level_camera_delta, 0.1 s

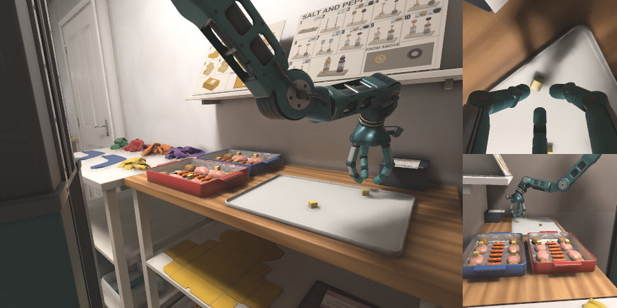R 368 211 641, 0 100 0, -30 0 -95, 31, tips 0 -24 152, 20 12 153, -21 12 153. Base. Camera 270, -1 19 98, 100 5 0

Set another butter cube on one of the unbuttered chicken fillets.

R501512502500502500499t500500500i500500500m500500500 B500500500
